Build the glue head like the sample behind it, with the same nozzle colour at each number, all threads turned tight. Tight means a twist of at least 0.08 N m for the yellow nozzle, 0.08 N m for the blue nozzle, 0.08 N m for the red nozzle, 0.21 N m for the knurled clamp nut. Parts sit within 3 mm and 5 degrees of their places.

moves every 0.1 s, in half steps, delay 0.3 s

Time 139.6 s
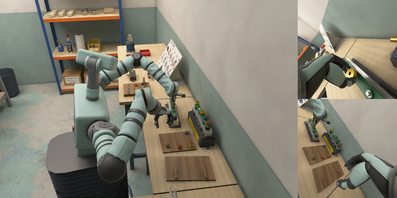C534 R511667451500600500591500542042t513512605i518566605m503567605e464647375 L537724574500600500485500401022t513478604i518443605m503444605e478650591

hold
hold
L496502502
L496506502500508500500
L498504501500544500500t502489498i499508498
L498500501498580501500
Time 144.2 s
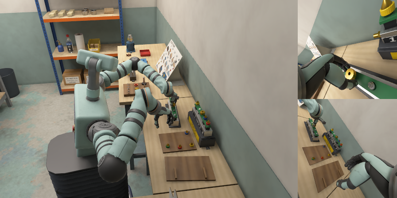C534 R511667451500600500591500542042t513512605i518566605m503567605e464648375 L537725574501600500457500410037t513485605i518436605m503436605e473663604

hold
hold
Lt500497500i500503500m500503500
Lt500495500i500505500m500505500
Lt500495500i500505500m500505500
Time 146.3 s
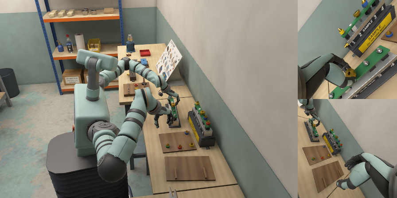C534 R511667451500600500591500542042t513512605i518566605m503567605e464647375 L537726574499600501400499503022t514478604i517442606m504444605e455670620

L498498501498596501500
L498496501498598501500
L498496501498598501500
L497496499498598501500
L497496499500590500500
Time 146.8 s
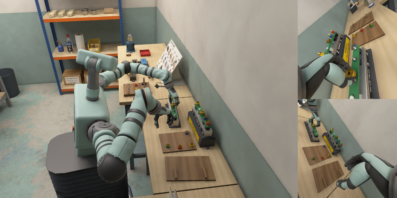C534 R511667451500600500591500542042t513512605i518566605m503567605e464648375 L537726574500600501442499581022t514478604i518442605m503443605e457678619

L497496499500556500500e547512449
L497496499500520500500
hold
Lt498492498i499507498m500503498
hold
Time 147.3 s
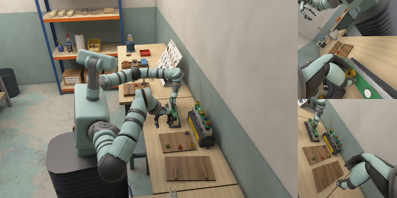C534 R511667451500600500591500542042t513512605i518566605m503567605e464648375 L537726574500600500518500598022t514478604i518443605m503443605e472683605

Lm500503499
Lt499490497i500508498
L499496498t499489497
Lm501504499
Lt499488497i499509498
Lt499486496m500505498
Lt499484496i499511497m500505498
L497496499500498500500t500492498i500505498m500502499
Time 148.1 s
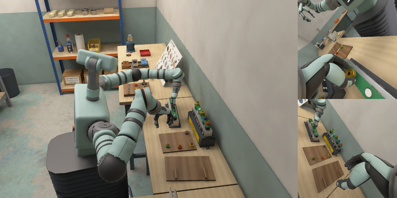C534 R511667451500600500591500542042t513512605i518566605m503567605e464648375 L537726574500600500519500598023t514478604i518443605m503444605e473684604

L497496499500496500500t500501500i501500500m501500500
L499496498500484500500i500499500m500499500
L497496499500462500500t500502500i500498500m500498500
L496496502500440500500t500501500i499497500m500497500
L496496502500422500500t500502500i500497500m500497500
L496496502499414498500t500504500i500495500m500495500
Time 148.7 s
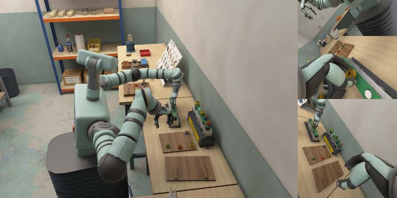C534 R511667451500600500591500542042t513512605i518566605m503567605e464648375 L538726574500600500509500600026t514481604i519442605m504443605e472684606

L496498502499410498500
L497498499500410500500t499503500m500497500
L497496499500410500500
L497496499499410498500m500499500
L499496498499408498500i499500500
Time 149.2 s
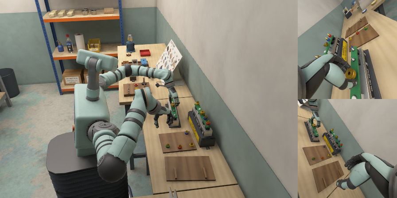C534 R511667451500600500591500542042t513512605i518566605m503567605e464648375 L537726574500600501437499578035t513484604i518436605m504437605e458682619

L499498498499408498500
L498496501499408498500
L498496501500408500500e540480472
L500496500500408500500
L500496500500412500500
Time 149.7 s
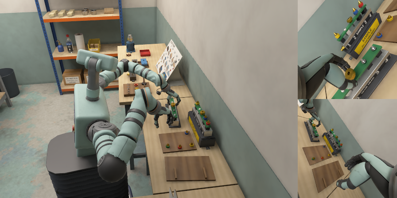C534 R511667451500600500591500542042t513512605i518566605m503567605e464648375 L537726574500600500400500503037t513485604i518436605m503436605e454674621

L500496500500418500500
L497496499503432501500
L496496500503450501500
L496498502501466502500
L498498501500480500500
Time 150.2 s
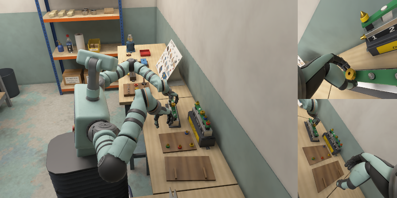C534 R511667451500600500591500542042t513512605i518566605m503567605e464648375 L537726574501600499429500430037t513486604i517436605m503436605e466669611

L498496501500490500500
hold
hold
L497498499
hold
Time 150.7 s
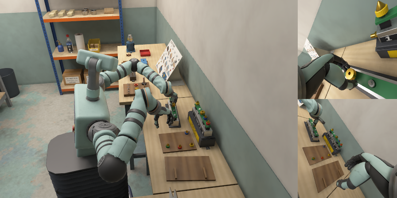C534 R511667451500600500591500542042t513512605i518566605m503567605e464648375 L537725574500600500447500415037t513486604i517436605m503436605e472666605

hold
Lt500497500i500502500m500502500
Lt500495500i500505500m500504500
L498498501500502500500t500495500m500504500
Lt500495500i500505500m500504500
L496496502500502500500t500496500i500504500m500504500
L496496502500506500500t500499500i500501500m500500501
L498498501500512500500t500494499i500504499m500501500
L498498501500524500500t501487497i500509498m500503499
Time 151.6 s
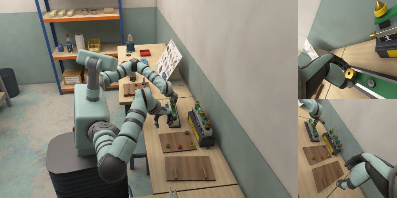C534 R511667451500600500591500542042t513512605i518566605m503567605e464648375 L537726574500600500446500416028t513481604i517441605m504440605e472666605

L496498500497554499500t501484495i500511497m500504498
L496498502497584499500
L498498501500598500500t501484495i500513496m500505498
L498496501500600500500m500505499e445518543
L498496501499602498500
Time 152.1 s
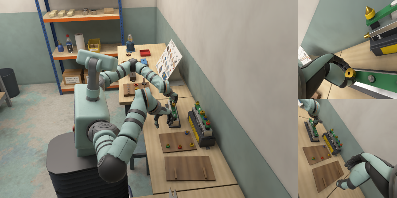C534 R511667450500600500591500542042t513512605i518566605m503567605e464648375 L537726574500600500428500430022t513477604i518442605m503443605e468669610

L498498501497602499500
L498496501497600499500
L498496501499598498500
L500496500500600500500
L499496498500600500500
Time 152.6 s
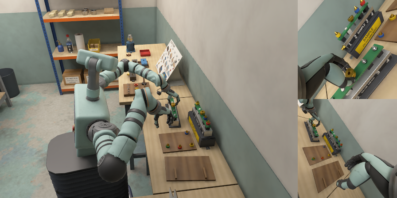C534 R511667451500600500591500542042t513512605i518566605m503567605e464648375 L537726574499600501402499518021t512477604i518443605m503444605e454674621

L497496499497600499500
L497496499498602501500
L498496496500602500500
L496496497501594497500
L496496497502558499500
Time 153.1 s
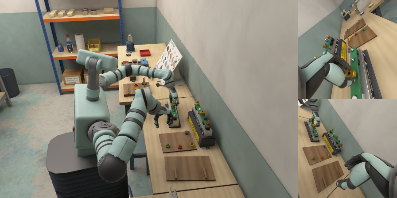C534 R511667451500600500591500542042t513512605i518566605m503567605e464648375 L537726574500600500456500590021t512477604i518443605m503444605e460682617

Lt503485496i499512497m501503499
hold
L496496500502500499500
Lt502486496i499510497m500502499
Lt501489497i499507498
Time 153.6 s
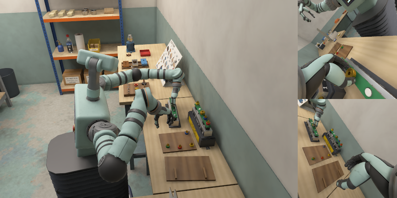C534 R511667451500600500591500542042t513512605i518566605m503567605e464648375 L538726574500600499519501598021t513478604i518443605m503444605e473684605

L497496499500496500500t500496500i500503500m500501500
L497496499500490500500t500501500i501500500m500499500
L496496500500472500500t500501500i500499500
L496498500500452500500t500501500i500498500m500498500
L498498501500432500500t501501500i500497500m500497500
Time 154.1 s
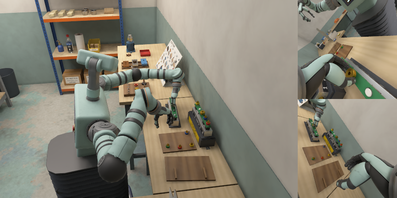C534 R511667451500600500591500542042t513512605i518566605m503567605e464648375 L538726574500600500518500598023t513478604i518443605m504444605e473684605

L496498502500416500500t501505500i500494500m500494500
L496496500500410500500t501505500
L497496499499408498500m500496501
L498496501499408498500t500501500
L497496499497410499500
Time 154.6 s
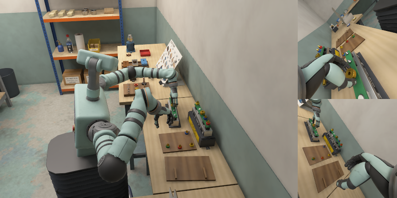C534 R511667451500600500591500542042t513512605i518566605m503567605e464648375 L537726574500600501468499595030t513482605i518439605m504440605e462684615

L497498499497410499500m500499500
L497498499500410500500
L498496501500408500500
L500496500500408500500
L500496500502408499500
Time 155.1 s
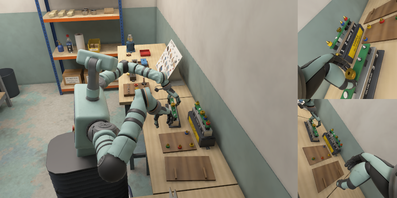C534 R511667451500600500591500542042t513512605i518566605m503567605e464648375 L537726574500600500407500536037t513485605i518436605m504436606e453676622

L500496500502410499500
L498496501502416499500
L498496501501424502500
L497496499501440502500
L497496499503458501500
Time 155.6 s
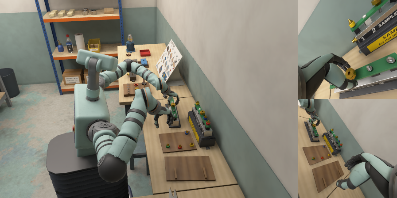C534 R511667451500600500591500542042t513512605i518566605m503567605e464648375 L537726574500600500412500453037t513485605i518436605m504436605e462672615

L498496501502474499500
L498496501500486500500
L496498502
hold
hold
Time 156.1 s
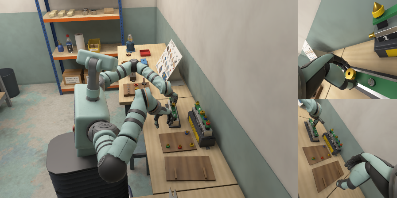C534 R511667451500600500591500542042t513512605i518566605m503567605e464648375 L537726574501600501445501417037t513485605i518436605m504436605e471667606

Lt500497500i500503500m500503500
Lt500494500i500505500m500505500
Li500505500m500505500
L498498501500502500500t500495500i500505500m500506500
L498498501500504500500t500498500i499502500m500501500
L498496501500506500500t500492498i499505499m500502499
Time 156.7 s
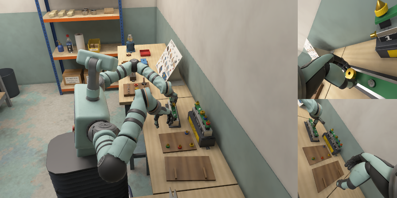C534 R511667451500600500591500542042t513512605i518566605m503567605e464648375 L537726574500600500447500415030t513482605i518439605m504439606e472667606

L496496500500512500500t500490497i499506498m500502498
L496498502499524498500m500502499
L496498502498554501500t500490498i500509498m500504499
L496496502498584501500t500488497i500509498e451522547
L497498504499598498500t500487497i500510498m500505499
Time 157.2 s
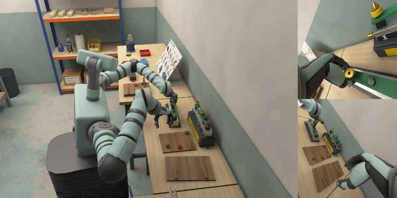C534 R511667451500600500591500542042t513512605i518566605m503567605e464648375 L537726574500600501440500420024t513478604i517441605m504442605e471668607

L496498502499600498500t500485496i500511498
L498498501499600498500t500483495i499512497m500505499
L498498501499600498500t500484495
L498498501500600500500t500485495
L499498503498600501500t500486496i500511497
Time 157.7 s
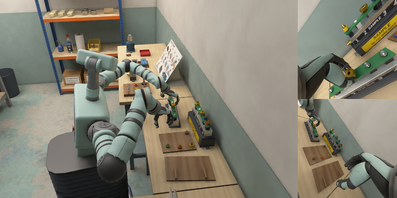C534 R511667451500600500591500542042t513512605i518566605m503567605e464648375 L537726574499600500401499489022t514477604i518442605m503443605e458673618

L499498503497600499500t500487496i500510497
L500496500497600499500m501504498
L500496500498602501500t499488497i500509498
L500496500500602500500
L499496498500600500500t499486496i499510497
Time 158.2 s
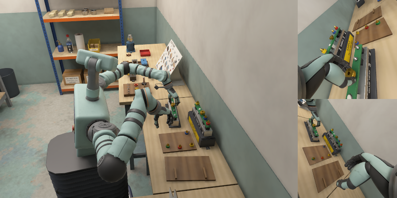C534 R511667451500600500591500542042t513512605i518566605m503567605e464648375 L537726574500600501433499574022t514477604i518442605m503443605e455679621

L499496498500594500500t499485496i499511497m500505499
L497496499500560500500
hold
L496496497500504500500
L497496499t499486496i499509497
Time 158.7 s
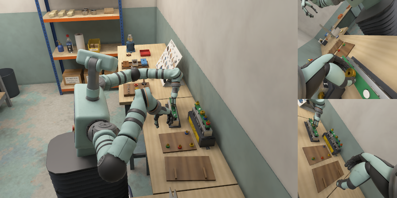C534 R511667451500600500591500542042t513512605i518566605m503567605e464648375 L537726574500600500515500599022t514478604i518443605m504443605e471684607

Lt499490497i499506498m500503499
L499496498500496500500t500497499i500502499m500501499
L499496498500490500500t500501500i500499500m500499500
L497496499500472500500t500501500i500499500m500498500
L497496499500452500500t500501500i500498500m500498500
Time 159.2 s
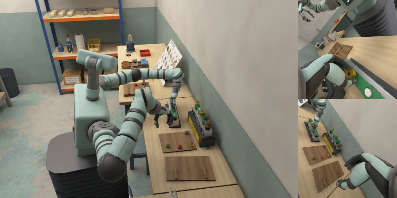C534 R511667451500600500591500542042t513512605i518566605m503567605e464648375 L537726574500600500519500598023t513478604i518443605m503443605e473684604

L498496501500432500500t500501500i500498500m500497500e453496546
L496498502500416500500t500505500i500495500m500494500
L496498500500410500500t500505500m500495500
L496496500499410498500
L497496499499410498500
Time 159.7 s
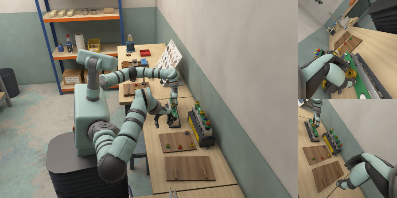C534 R511667451500600500591500542042t513512605i518566605m503567605e464648375 L538726574500600501476499597028t513481604i518440605m503440605e466684612

L497498499497408499500
L497498499497410499500
L498496501500410500500
L498496501500408500500
L500496500499408498500
